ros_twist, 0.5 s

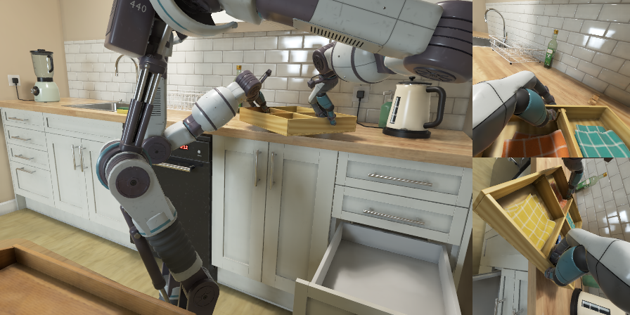R 609 -35 984, 49 -18 -85, 15 98 -12, 1, tips 23 47 153, 32 68 155, 6 68 153. L 571 353 984, 73 10 -68, 3 -99 -11, 0, tips 21 -51 152, 31 -71 154, 6 -71 154. Base. Camera -232 -866 1128, 46 85 -25, 88 -47 3

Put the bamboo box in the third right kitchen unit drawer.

right_twist: {linear: {x: -0.018, y: -0.093, z: 0.001}, angular: {x: 0.00, y: 0.00, z: -0.14}}
right_gripper: {position: 0.000}
right_thumb: {thumb_x: -0.002, thumb_y: 0.000, thumb_z: 0.000}
right_index: {index_x: 0.000, index_y: 0.000, index_z: 0.000}
right_middle: {middle_x: 0.000, middle_y: 0.000, middle_z: 0.000}
left_twist: {linear: {x: 0.036, y: -0.092, z: 0.000}, angular: {x: 0.00, y: 0.01, z: -0.13}}
left_gripper: {position: 0.000}
left_thumb: {thumb_x: 0.000, thumb_y: 0.000, thumb_z: 0.000}
left_index: {index_x: 0.000, index_y: 0.000, index_z: 0.000}
left_middle: {middle_x: 0.000, middle_y: 0.000, middle_z: 0.000}
cmd_vel: {linear: {x: 0.000, y: 0.000}, angular: {z: 0.000}}
